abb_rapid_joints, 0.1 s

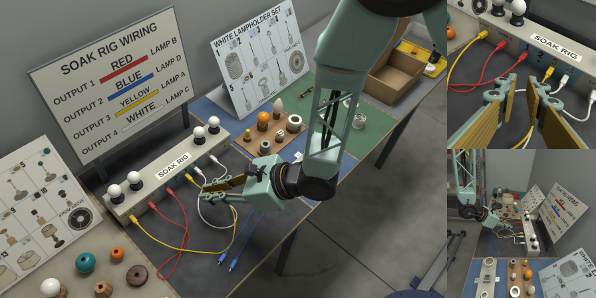R joints -23 55 130 -5 -57 -2, 788 340 91, 70 36 -61, 48 -88 3, 19. Torso joints 155. Base. Camera 375 679 944, 46 -44 -78, -69 -72 0
MoveAbsJ [-22.6,54.8,129.8,-4.5,-56.7,-2.3], vmax, fine, tool0;
g_MoveTo 18.8;
Set_torso [155.5];
Set_base [0.0,0.0,0.0];

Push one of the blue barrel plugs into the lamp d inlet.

MoveAbsJ [-17.1,55.0,130.4,-24.7,-57.2,-2.5], vmax, fine, tool0;
